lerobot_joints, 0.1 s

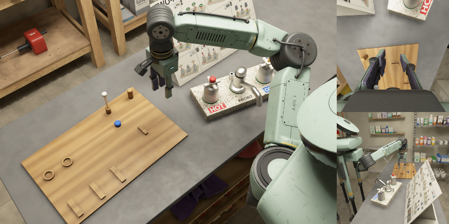R joints 68 114 -69 104 119 -103 146, 648 -67 138, -1 0 -100, -98 20 1, 38. Torso joints 580. Base. Camera 172 435 943, 40 -44 -80, -75 -66 -1
{"j1.pos": 67.6, "j2.pos": 114.3, "j3.pos": -68.9, "j4.pos": 103.9, "j5.pos": 119.5, "j6.pos": -103.1, "j7.pos": 145.9, "grip.pos": 31, "t1.pos": 579.9, "forward.pos": 0.0, "left.pos": 0.0, "turn_left.pos": 0.0}

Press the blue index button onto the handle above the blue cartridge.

{"j1.pos": 60.3, "j2.pos": 114.4, "j3.pos": -73.4, "j4.pos": 102.3, "j5.pos": 117.8, "j6.pos": -99.5, "j7.pos": 148.1, "grip.pos": 31, "t1.pos": 579.7, "forward.pos": -0.1, "left.pos": -0.1, "turn_left.pos": 0.0}
